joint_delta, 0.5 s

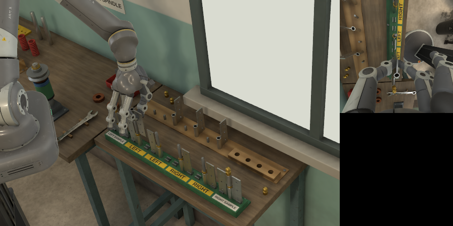R joints -71 41 -50 127 -127 -44 -28, 422 155 183, -3 -14 -99, -86 -50 10, 0, tips 0 -11 175, 30 95 176, 0 9 177, -30 95 176. Torso joints 946. Camera 301 -1243 1365, 12 75 -65, 95 -28 -14

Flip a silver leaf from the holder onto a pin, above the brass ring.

R510512514498511511492501t500521489i500501500m500467480r500500500
